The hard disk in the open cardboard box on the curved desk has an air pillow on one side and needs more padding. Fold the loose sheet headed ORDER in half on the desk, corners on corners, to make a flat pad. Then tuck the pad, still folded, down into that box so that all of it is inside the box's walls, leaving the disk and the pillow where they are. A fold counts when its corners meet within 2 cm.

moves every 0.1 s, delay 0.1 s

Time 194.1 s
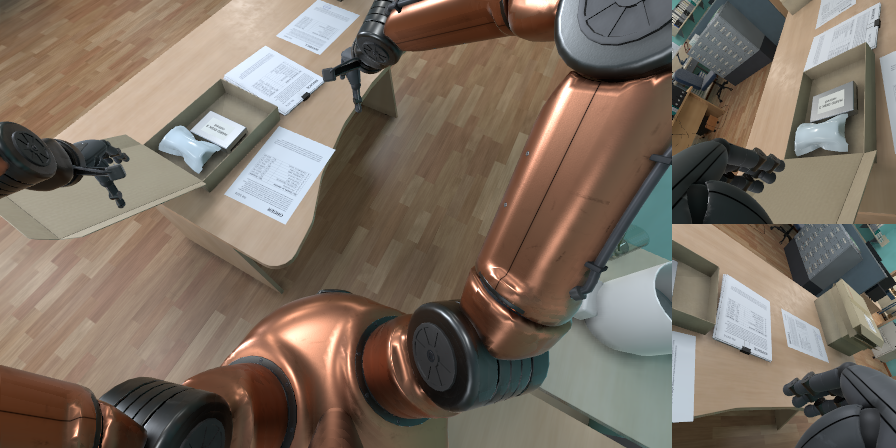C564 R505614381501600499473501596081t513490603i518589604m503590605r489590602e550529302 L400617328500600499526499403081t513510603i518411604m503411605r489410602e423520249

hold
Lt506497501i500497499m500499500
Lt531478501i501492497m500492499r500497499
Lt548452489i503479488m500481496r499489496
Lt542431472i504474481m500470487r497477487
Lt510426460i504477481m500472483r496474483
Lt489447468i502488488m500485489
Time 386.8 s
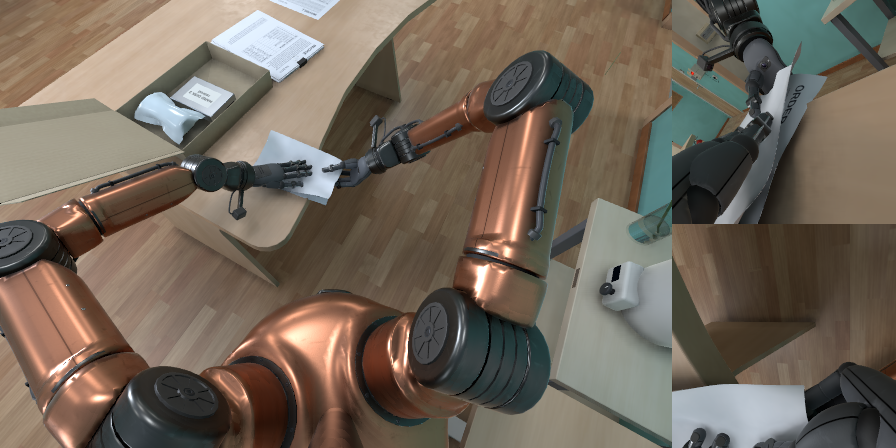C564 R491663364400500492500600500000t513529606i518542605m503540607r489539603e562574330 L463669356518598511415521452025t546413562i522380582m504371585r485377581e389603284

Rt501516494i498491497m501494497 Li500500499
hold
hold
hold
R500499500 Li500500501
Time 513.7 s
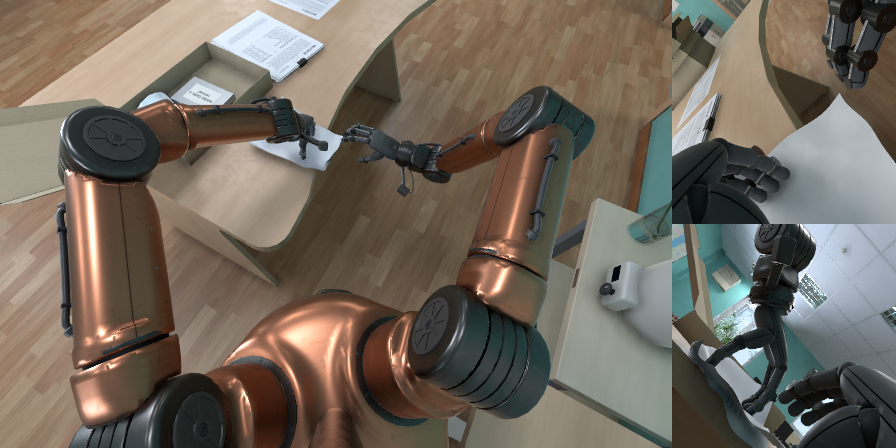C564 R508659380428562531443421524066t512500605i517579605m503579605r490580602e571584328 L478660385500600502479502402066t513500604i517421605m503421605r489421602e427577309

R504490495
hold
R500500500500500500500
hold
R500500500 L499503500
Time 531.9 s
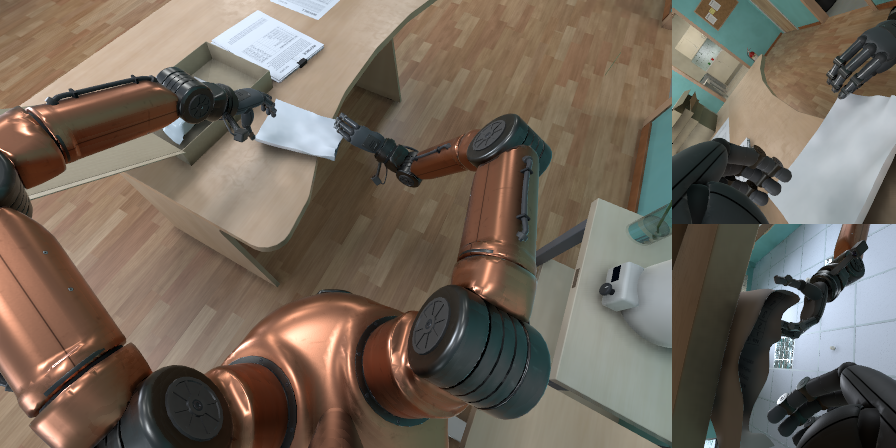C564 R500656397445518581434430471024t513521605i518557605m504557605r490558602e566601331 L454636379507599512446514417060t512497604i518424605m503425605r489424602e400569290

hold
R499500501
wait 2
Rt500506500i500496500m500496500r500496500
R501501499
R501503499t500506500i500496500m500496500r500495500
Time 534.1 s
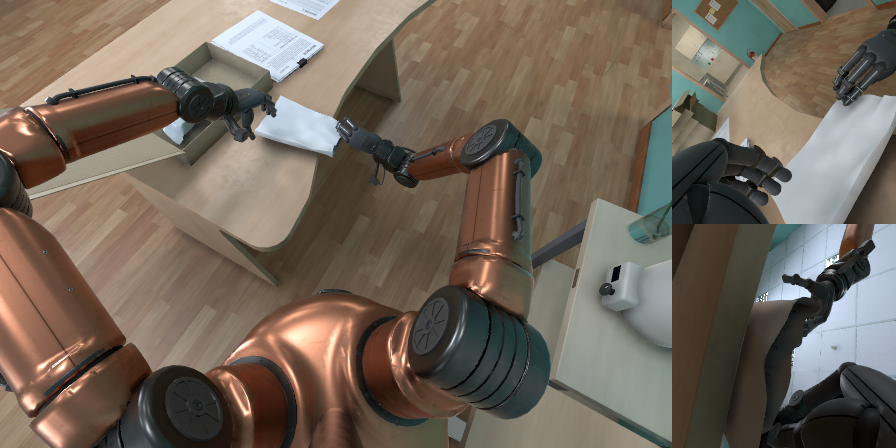C564 R500658398445518582434430471000t513538605i519544606m505544606r490538602e565604331 L454636379507599512446514417060t512497604i518424605m503425605r489424602e400569290

Rt508542472
hold
hold
hold
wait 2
R500499500496501507500
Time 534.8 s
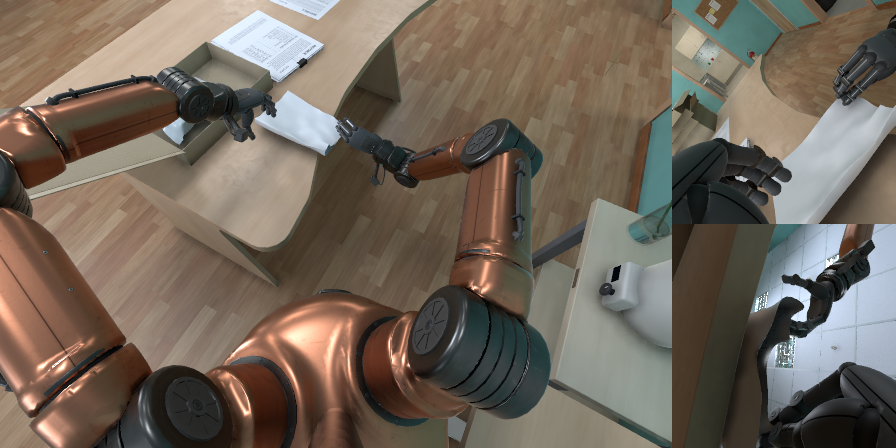C564 R500658397445518582434430471000t512538605i518544606m503544606r490538602e565604331 L454636379507599512446514417060t512497604i518424605m503425605r489424602e400569290

R501498500491503513500
R502498501488504517500
R501498501487504519500
R501499500487504520500
R501498500487504520500
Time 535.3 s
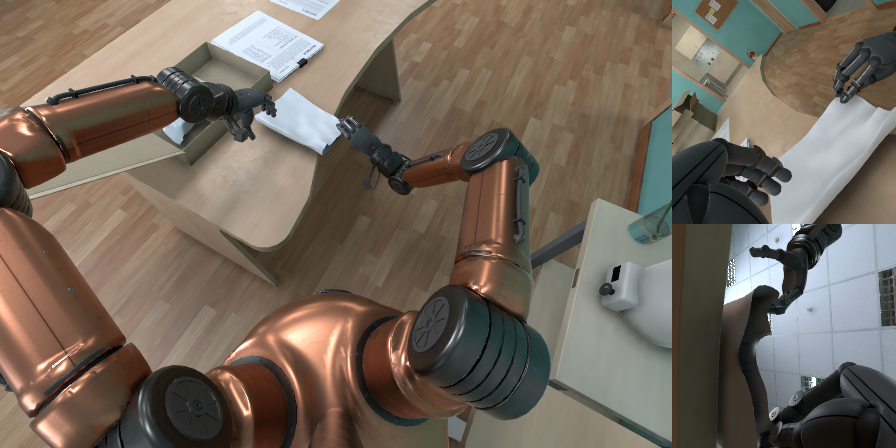C564 R500657398445518581452413487000t511539605i518544606m503544606r490538602e566609330 L454636379507599512446514417060t512497604i518424605m503425605r489424602e400569290

R501498500487504520500
R501498500487504520500
R502498501487504520500
R502498501486504520500
R502499500486503520500e506511494
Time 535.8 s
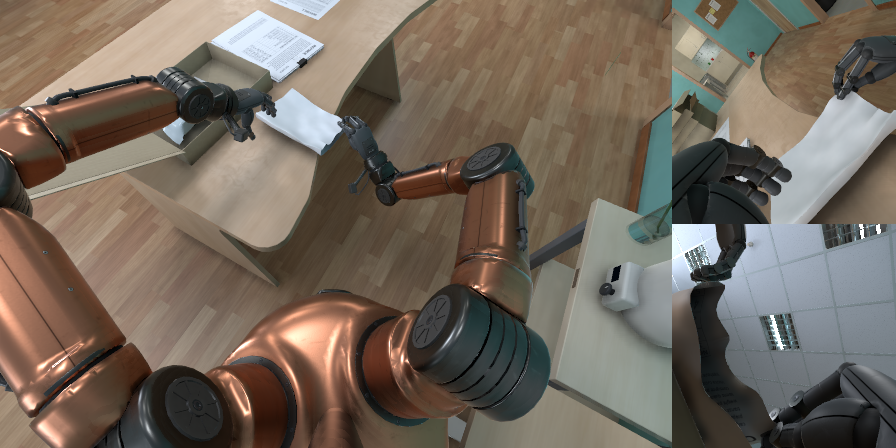C564 R501657398444518581488402513000t511539604i518543606m503544606r490538602e568615328 L454636379507599512446514417060t512497604i518424605m503425605r489424602e400569290

R501499500487503520500
R501499501487503520500
R501498501487503519500
R502499500487503517500t510540473
R502499500489503515500
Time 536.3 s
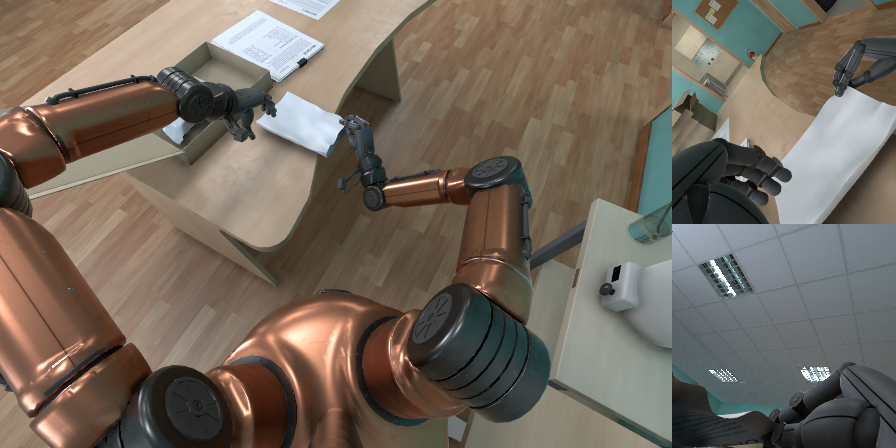C564 R501656399442518580525411538000t510540604i518542605m503544606r490538602e570620325 L454636379507599512446514417060t512497604i518424605m503425605r489424602e400569290

R500499500494501509500
hold
hold
hold
hold
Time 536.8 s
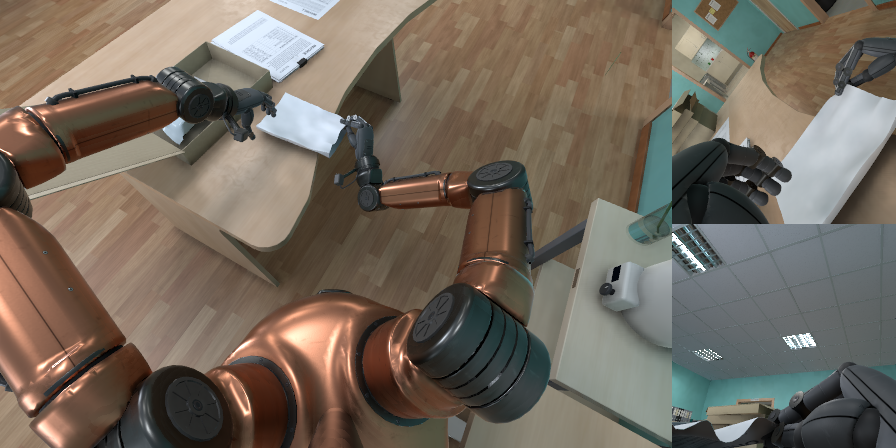C564 R501656399442518579538420546000t509540604i518542605m503544606r490538602e571621324 L454635379507599512446514417060t512497604i518424605m503425605r489424602e400569290

hold
hold
R501499500495502507500
R501499500490504514500
R500499500487504518500
R500499500486504520500
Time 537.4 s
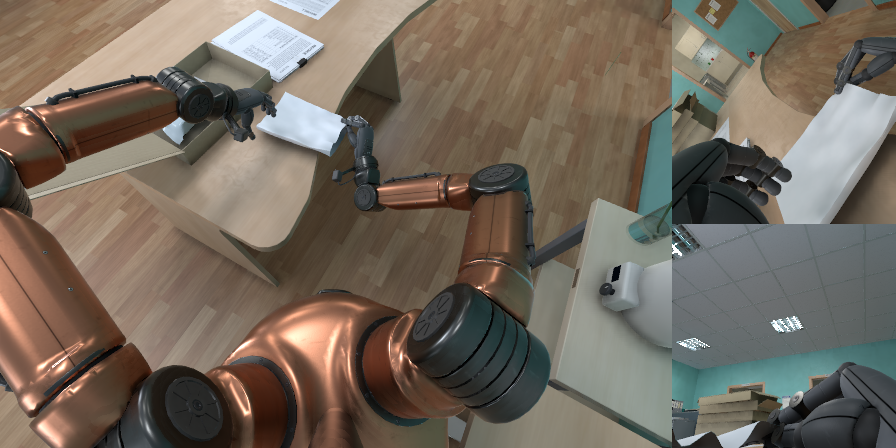C564 R502656399442518580550430552000t509540604i518542605m503544606r490538602e572622323 L454635379507599512446514417060t512497604i518424605m503425605r489424602e400569290

R501499499486504520500
R501499499486504519500e506508493
R500498500486504519500
R501499500486505519500
R500499500487504519500
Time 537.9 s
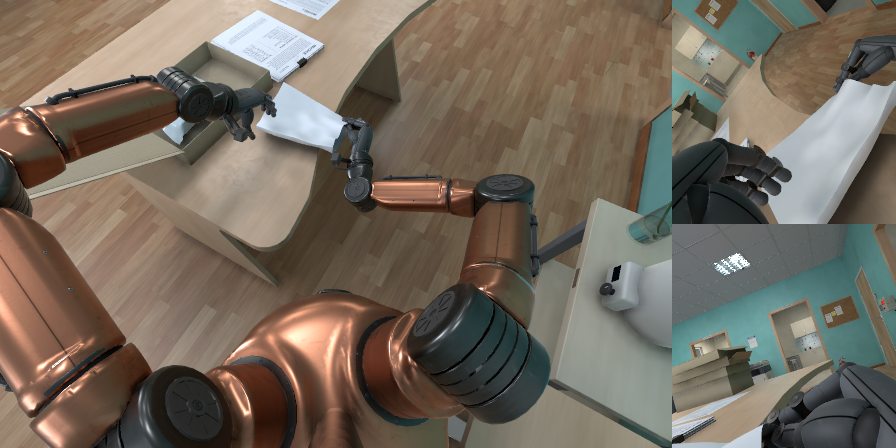C564 R502655399442518579573469561000t509541604i518542605m503544606r490538602e574626320 L454635379507599512446514417060t512497604i518424605m503425605r489424602e400569290

R500499500488503516500
R501499500493502509500
R500499499498501503500
hold
R500499500
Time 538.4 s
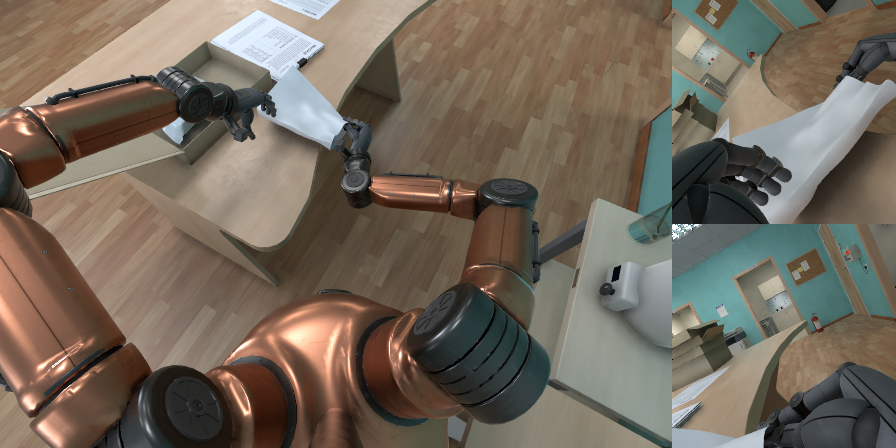C564 R502655399442518579579491560000t509541604i518542605m503544606r490538602e575627319 L454635379507599512446514417060t512497604i518424605m503425605r489424602e400569290

hold
hold
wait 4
R500500500505498494500
R500501500511496487500
R501501499513495483500
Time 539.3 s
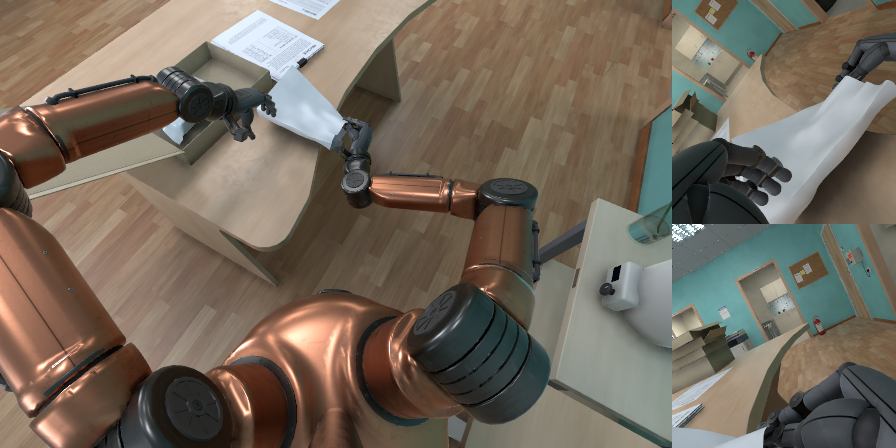C564 R502655399442517579578487561000t509541604i518542605m503544606r490538602e575627319 L454635379507599512446514417060t512497604i518424605m503425605r489424602e400569290

R501501499514494482500
R501501499515494482500
R501501499515495482500
R501501500514495481500
R501501500514494481500e498497503
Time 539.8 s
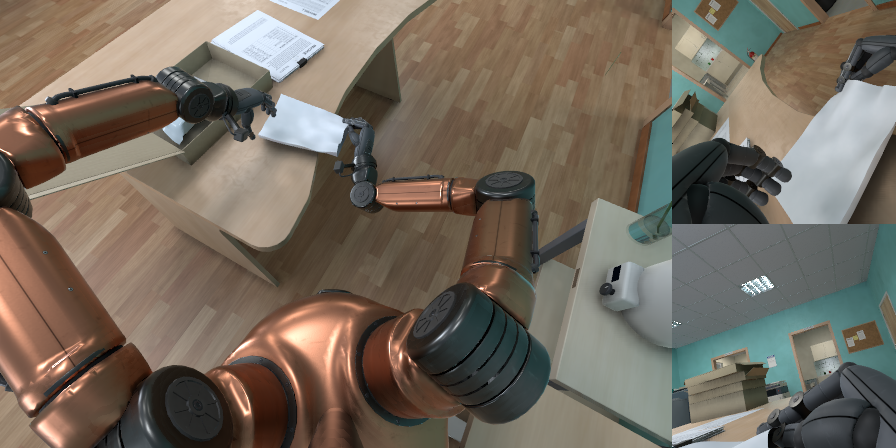C564 R503656398439516578561447559000t509541604i518541605m503545606r490538602e574624321 L454635379507599512446514417060t512497604i518424605m503425605r489424602e400569290

R501501499515494482500
R501501499515494482500
R500500500514494482500m502484491
R501500500514495482500
R501501500514495483500
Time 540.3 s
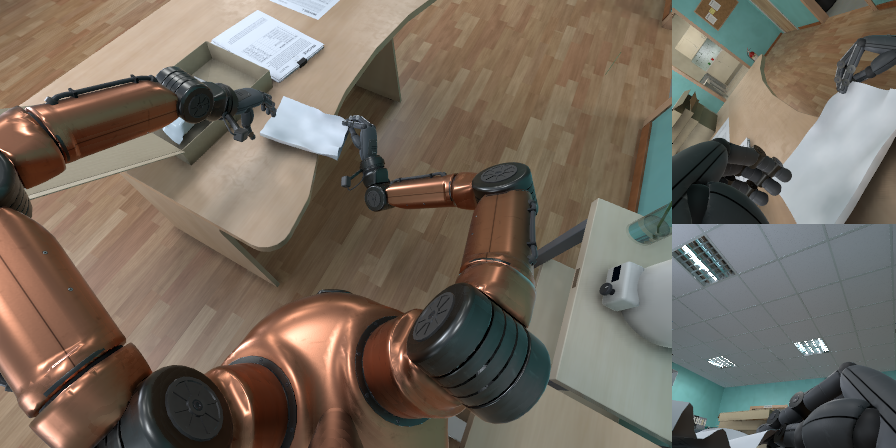C564 R503656398436517575530416545000t508543603i518540605m502546607r490538602e573620323 L454635379507599512446514417060t512497604i518424605m503425605r489424602e400568290

R501501500512495485500
R501500500507497490500t512536475
Ri497480488
hold
R499500499
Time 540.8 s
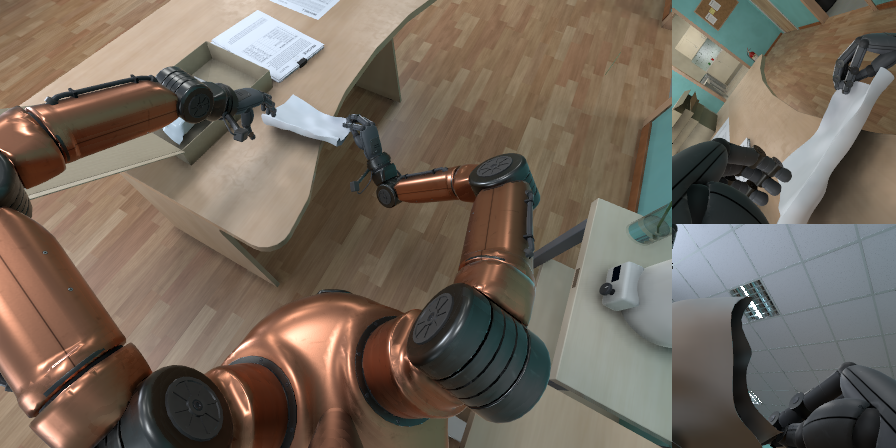C564 R503657398435518574508405530000t506545602i518538604m502548608r490538602e571618325 L454635379507599512446514417060t512497604i518424605m503425605r489424602e400568290

hold
hold
R500499500
hold
hold
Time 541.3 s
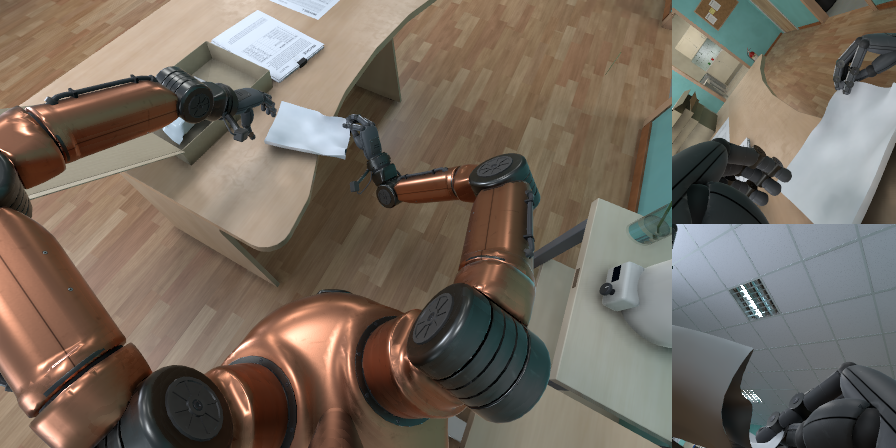C564 R503657398435518574508405530000t506545602i518537604m502548608r490538602e572618325 L454635379507599512446514417060t512497604i518424605m503425605r489424602e400569290

hold
hold
hold
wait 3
R500499501t513533478i498483489m502484491r500501500
R501498501t510519489i499492495m501490494r499506500
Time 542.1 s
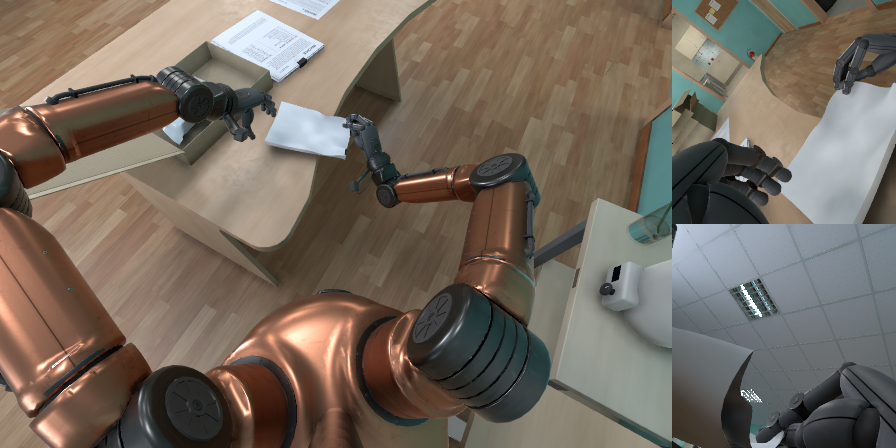C564 R503657398435518574508405530000t506545602i518537604m502548608r490538602e572617325 L454635379507599512446514417060t512497604i518424605m503425605r489424602e400569290

R501498501t507494500i500510501m501502498r499511500
Rt507483503i501516503m501506499r500514501
Rt509477503i502519503m502505498r501508500
Rt509478502i501517502m502503498r501507500
Rt504489501i500507500m501501499
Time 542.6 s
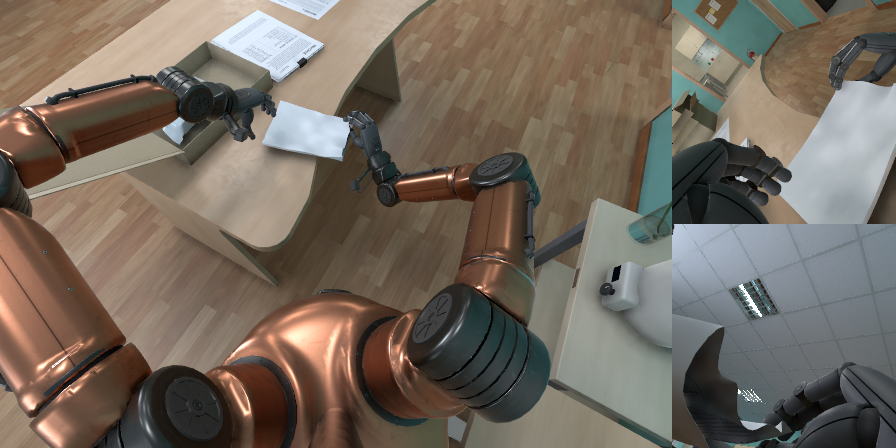C564 R504656399435518574508405530013t512528604i518553606m503555606r489551602e572617325 L454635379507599512446514417060t512497604i518424605m503425605r489424602e400569290

Rt500498500i500501500
Rt498502500i500498500
hold
Ri500498500
Rt500501500
R501499500501500500500
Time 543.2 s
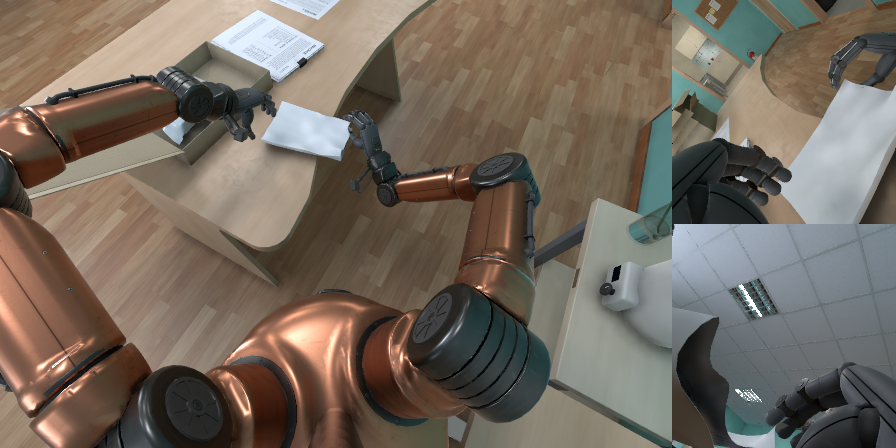C564 R504656399435518574508405530020t513523604i518555606m504555605r490555602e572617325 L454635379507599512446514417060t512497604i518424605m503425605r489424602e400569290

R506499499502499499500
R512500498502497497500
R516500498503496496500
R516500496503495496500
R514499493504491492500
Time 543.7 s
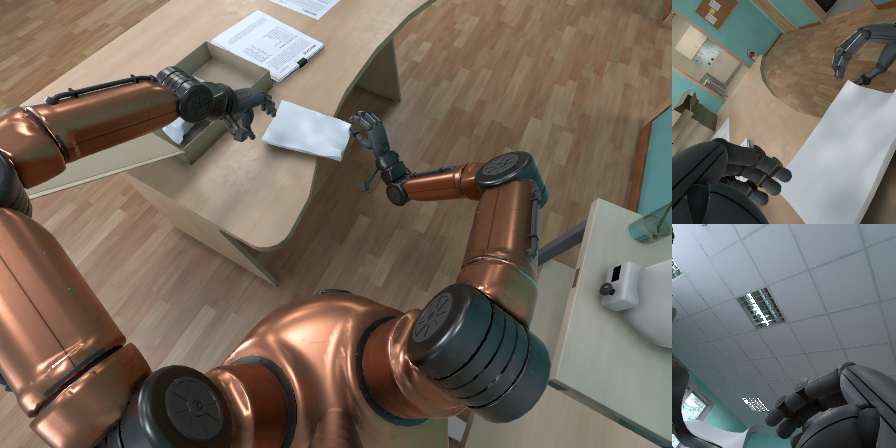C564 R509656398433518572503404527018t513524604i518554606m504555605r490555602e574616324 L454635379507599512446514417060t512497604i518424605m503425605r489424602e400569290

R512498489504487487500
R508497486503485485500
R505497485503484484500
R503498485503484484500
R502498485503484485500
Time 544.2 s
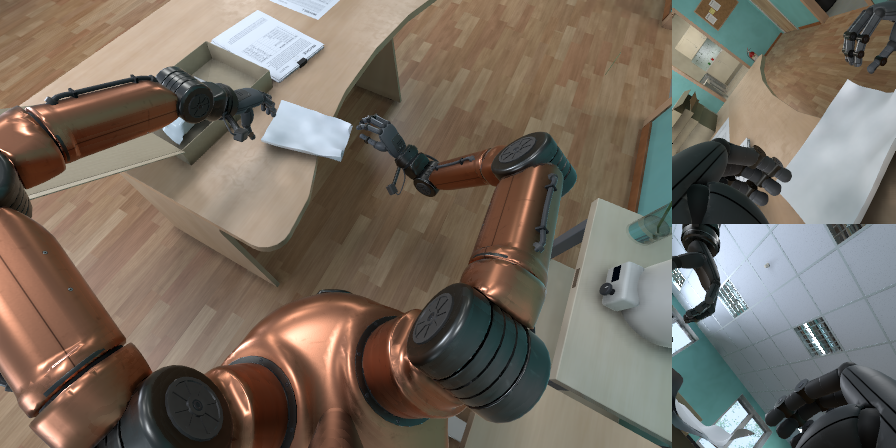C564 R513656391423532555473405517018t513524604i518554606m504555605r490555602e577605325 L454635379507599512446514417060t512497604i518424605m503425605r489424602e400569290

R502497486503484485500
R502497488502486486500
R502498493501492492500
hold
R500500499500499500500
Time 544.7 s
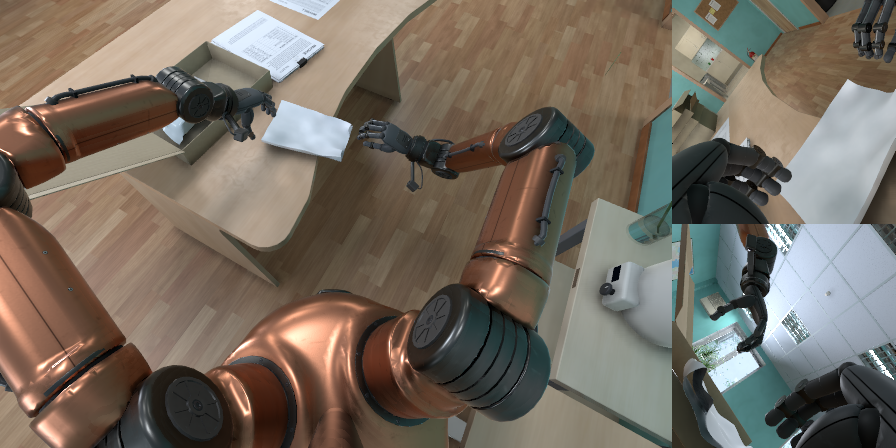C564 R514655384421547539451413505018t513524604i518554606m504555605r490555602e576594327 L454635379507599512446514417060t512497604i518424605m503425605r489424602e400568290

hold
L499500501
R500500500 L492502508501502499500
L484503515502505498500
L478505519503506497500
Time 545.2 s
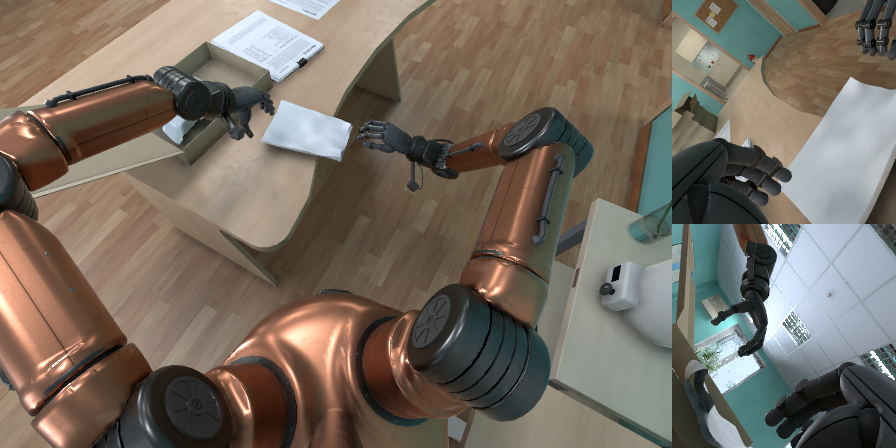C564 R514655384420547538451413505018t513524604i518554606m504555605r490555602e575594327 L453636381508599512445515417060t512497604i518424605m503425605r489424602e399571291

L477505521504506497500
L477505522504506498500
L478505522504506498500
L478505520503506498500
L481504518503505498500
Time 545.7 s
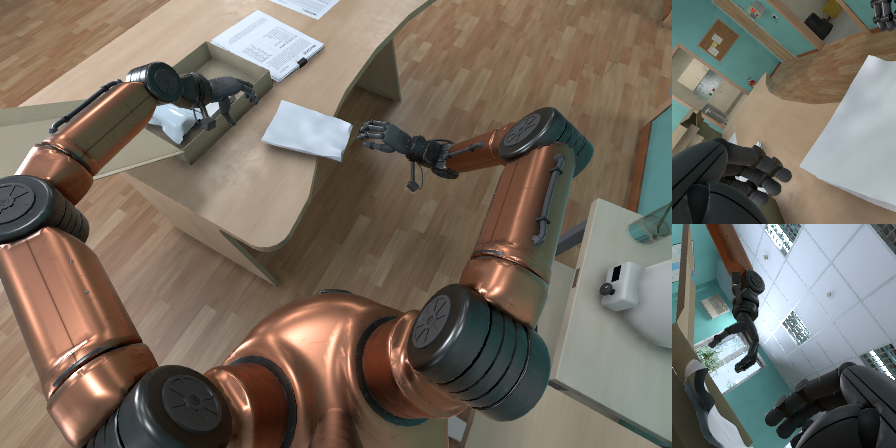C564 R514656384420547538451413505018t513524604i518554606m504555605r490555602e575594327 L440639393515597517437523426060t512497604i518424605m503425605r489424602e398591294

L489502511502503499500
L497501503
hold
hold
R501500495510496498500t500494500i500506500m500505500r500506500 L499496489500498500500
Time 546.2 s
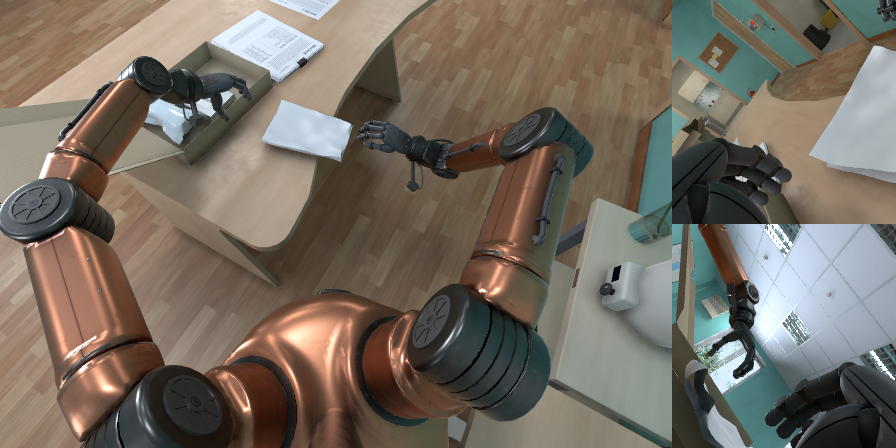C564 R514655384420547538451413505018t513524604i518554606m504555605r490555602e575594327 L436640397517597519434525429060t512497604i518424605m503425605r489424602e402597297

R502501490520491497500 L499493477499497501500e476489480
R503501485529486495500 L499491471499496501500
R505502483535483494500 L500491471498496501500
R505503481538481494500 L500492470498496501500
R505502482539481494500e496505502 L500492470498496501500
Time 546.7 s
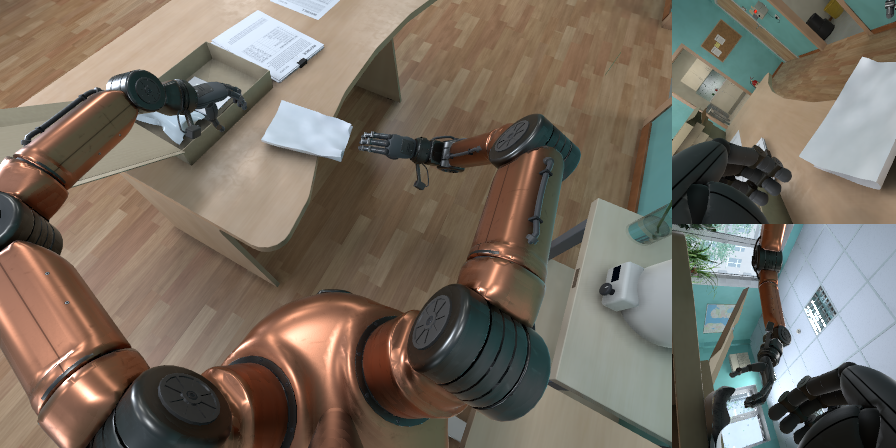C564 R516656378415534539449427454029t513518604i518560606m504560605r490561602e574598327 L435636384514597518438523425060t512497604i518424605m503425605r489424602e391589287

R503502489539483494500 L499491470498497501500
R503503496540484494500 L499491470498497501500
R502503500541485494500 L500491471498496501500
R502503502542486494500 L500492471498496501500
R501503504541487494500 L500492472499497501500e497475479
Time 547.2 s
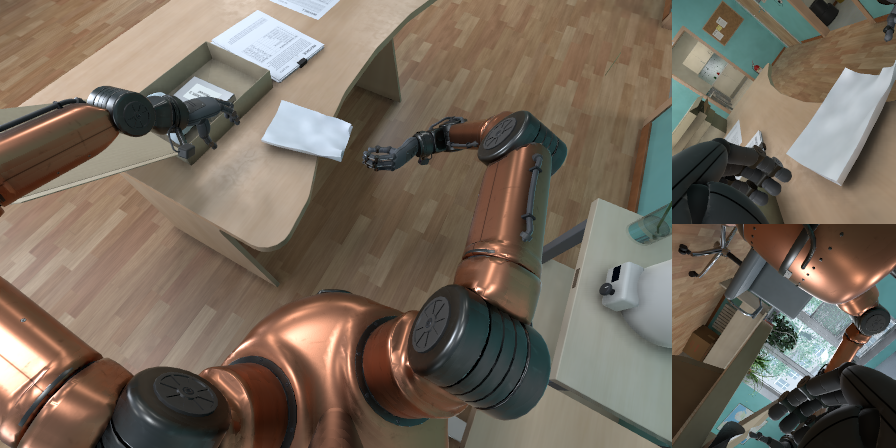C564 R518657373406517530468489406030t513518604i518560606m504560605r490561602e570598329 L435632368511598516444519420060t512497604i518424605m503425605r489424602e385574275

R500503506541487495500e485479506 L500492475499497501500e498478480
R499502508542487496500e480476508 L499495484e500486488
R498503511542488497500e480477506 Le500495496
R496505516542488498500e486485503
R493504520543489499500e488490504
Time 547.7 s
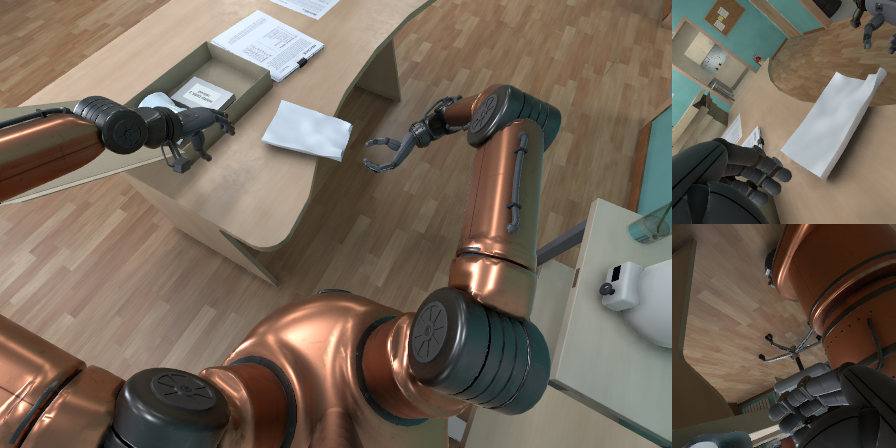C564 R517659377401505516491563423030t513518604i518560606m504560605r490561602e562588332 L435629359509598515446517417060t512497604i518424605m503425605r489424602e385564267

R492505521542489501500
R492504521541489501500 L500499500
R491504519537490500500
R490503516531492500500
R488502511520495500500
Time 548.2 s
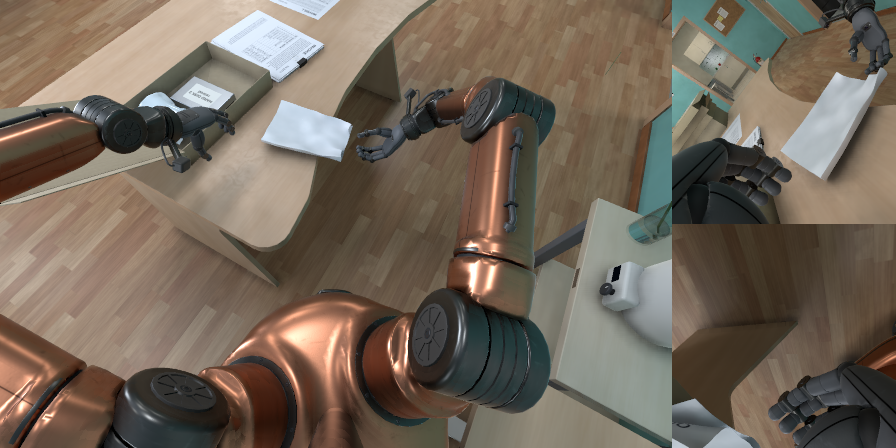C564 R512661388400500496500599486030t513518604i518560606m504560605r490561602e559586333 L435629360509598515446517417060t512497604i518424605m503425605r489424602e385564267

R487501506510498500500
R487500502
R487500501
R488499501
R488499501
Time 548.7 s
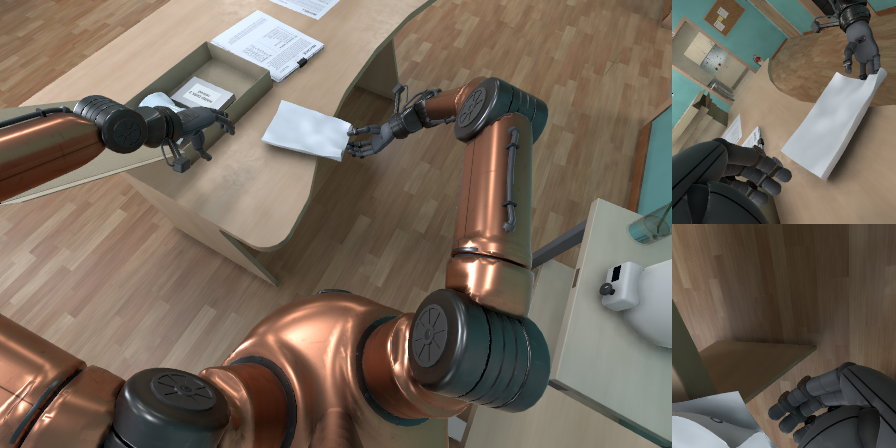C564 R505662390400500493500600500030t513518604i518560606m504560605r490561602e557586334 L435629360509598515446517417060t512497604i518424605m503425605r489424602e385564267

R488500501
R489500501
R493499501
hold
hold
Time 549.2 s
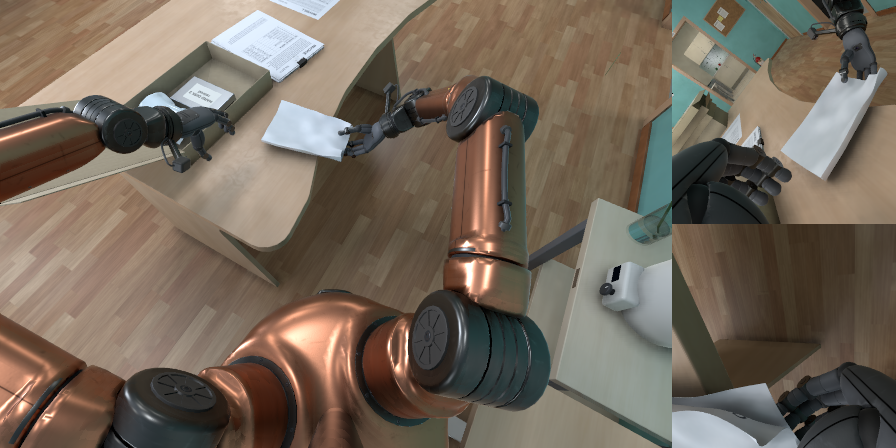C564 R500662391400500493500600500030t513518604i518560606m504560605r490561602e554586335 L435629360509598515446517417060t512497604i518424605m503425605r489424602e385564267

hold
R500501500t500505500i500494500m500495500r500494500
hold
R500501499i500494500m500495500r500494500
Rt500504500i500494500m500495500r500494500
Ri500494500m500495500r500494500
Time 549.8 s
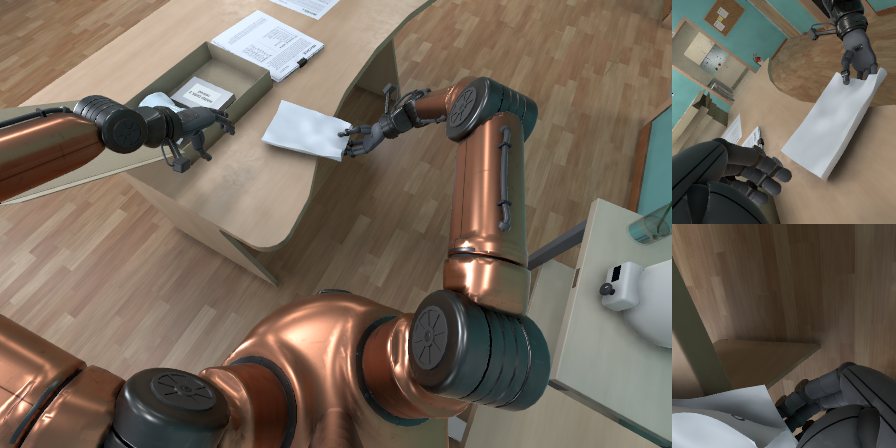C564 R500663391400500493500600500019t513523604i518554606m504555605r490555602e553586335 L435629360509598515446517417060t512497604i518424605m503425605r489424602e385564267

Rt500503500i500493500m500495500r500494500
Rt500504500i500493499m500495500r500494500
Rt500504500i500493499m500495500r500494500
Rt500504500i500494499m500495500r500494499
Rt500504500m500495500r500494499
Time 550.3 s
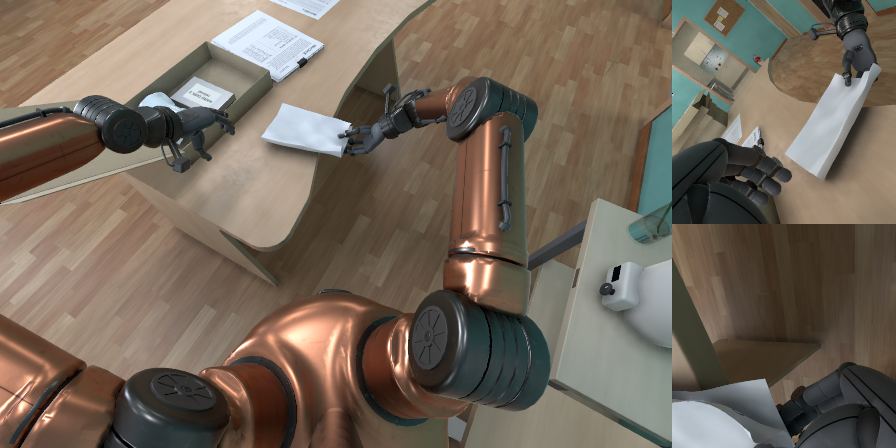C564 R500662391400500493500600500005t513528604i518544605m504547605r490545603e554586335 L435629360509598515446517417060t512497604i518424605m503425605r489424602e385564267

Rt500504500i500496499m500495500r500494500
Rt500505500m500495500
Rt500505500i500497499m500495500
Rt500507499m500495499
Rm500498499
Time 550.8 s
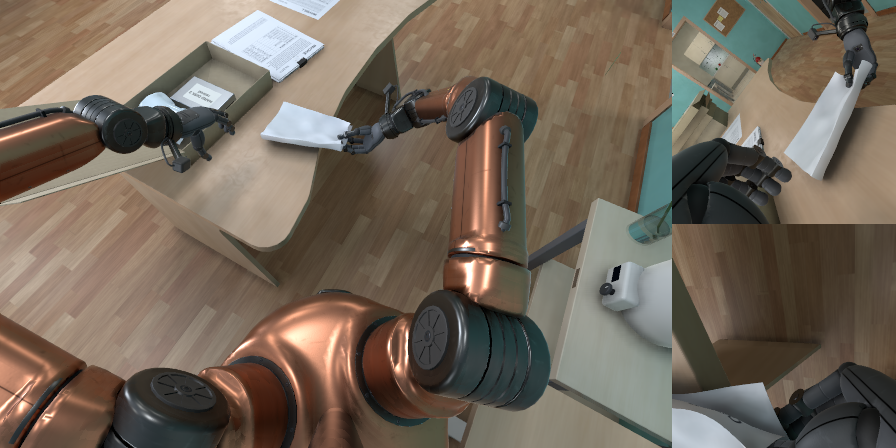C564 R500662391400500493500600500000t513530605i518542605m504541607r490538603e554586335 L435629360509598515446517417060t512497604i518424605m503425605r489424602e385564267

Rt500508498m500497498
Ri499497499
Rm500496498
hold
hold
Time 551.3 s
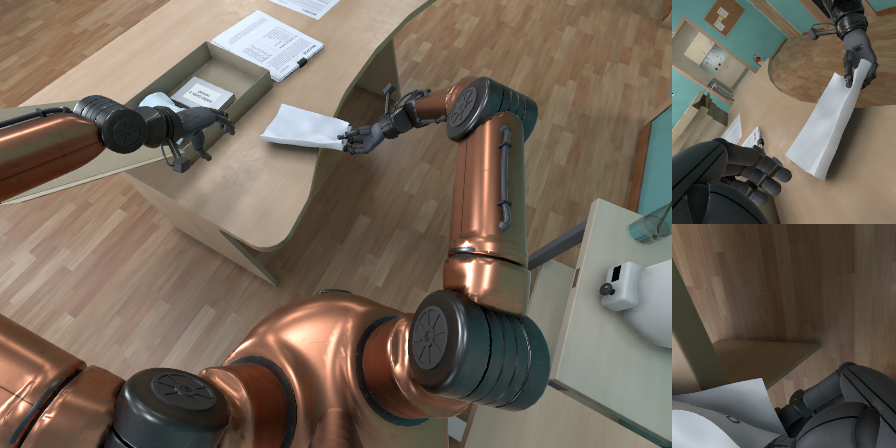C564 R500662391400500493500600500000t513531605i518542605m503542606r490538603e554586335 L435629360509598515446517417060t512497604i518424605m503425605r489424602e385564267

hold
R500491500499500496500
R500483499498500491500
R499478499497500488500e481467498
R498477498496500487500e477466496
R496473498495501485500e474465494
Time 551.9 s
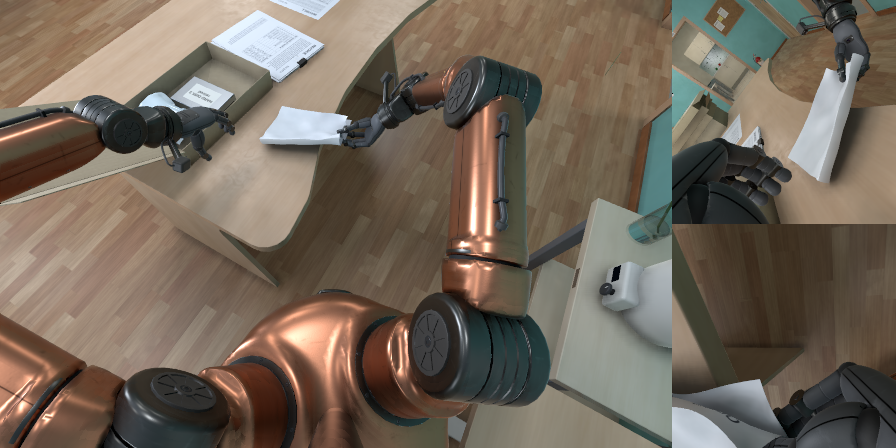C564 R500657391401511493511599497000t513531605i518542605m503541606r490538603e549577334 L435629360509598515446517417060t512497604i518424605m503425605r489424602e385564267

R496471497494502484500e469465491
R494469496494503483500e462466489
R492468496494503481500e458470487
R491467495494503481500e457476486
R490467495493504482500e458483485
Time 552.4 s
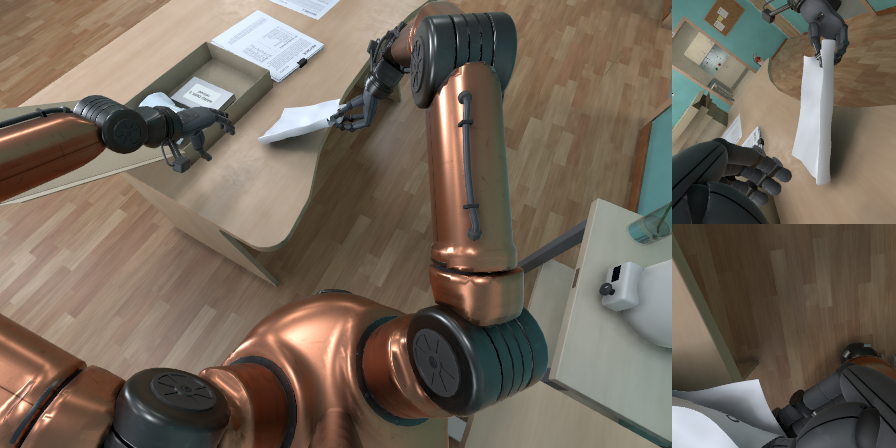C564 R498641389410544494544588484000t513531606i518542605m503541606r490538603e531559329 L435629360509598515446517417060t512497604i518424605m503425605r489424602e385564267

R489468493492507482500e462487485
R488470491492510483500e465490485
R486471488491513485500e470492485
R484472487491516486500e475493486
R484473486491518486500e474497488
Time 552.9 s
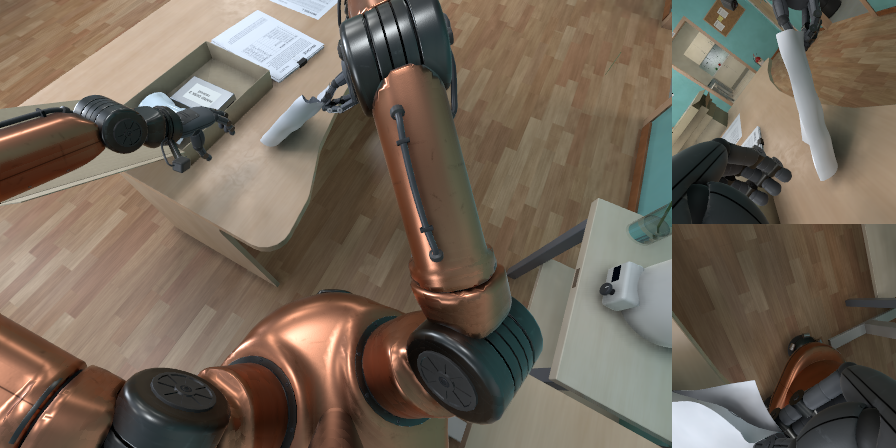C564 R492624384428569501564567462000t513531606i518542605m503541606r490538603e512551321 L435629360509598515446517417060t512497604i518424605m503425605r489424602e385564267

R484474486490518487500t500508497e477502490
R485478488489519490500e484506496
R487483490489520492500e492506500
R488487491489521494500t500508498
R489489491489521495500
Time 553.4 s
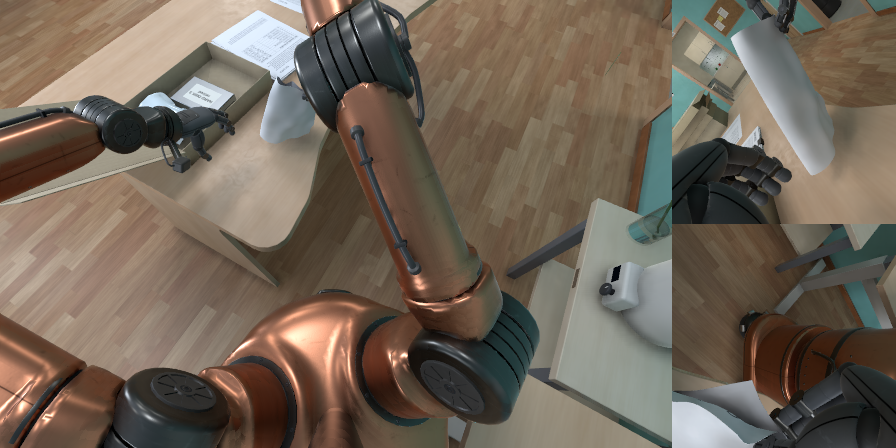C564 R484613378445583509555544429000t513531605i518542605m503541606r490538603e502552316 L435629360509598515446517417060t512497604i518424605m503425605r489424602e385564267

R490490492489521496500
R491491493489521497500
R491492493489522498500
R490493494489522498500
R490493494490522498500
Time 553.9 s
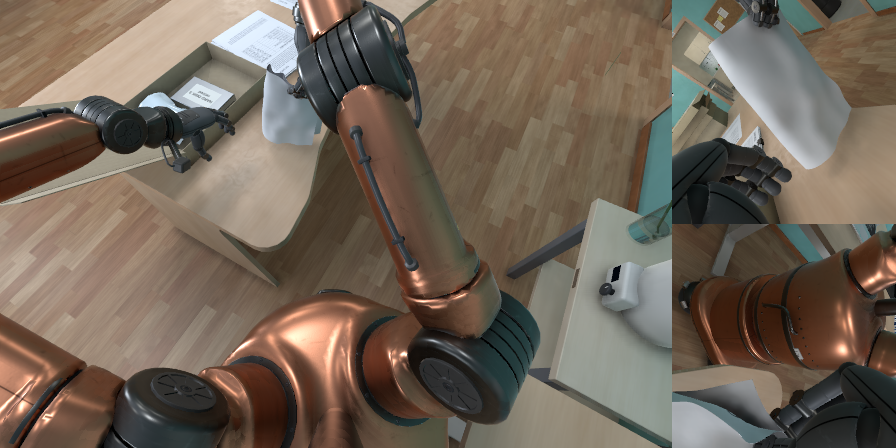C564 R480609375455588512527526407000t513531605i518542605m503541606r490538603e502555318 L435629360509598515446517417060t512497604i518424605m503425605r489424602e385564267

R491493494490522498500
R492493494489522498500
R492494496490522499500
R493495498491522500500e510492499
R494496500491522502500e512491499
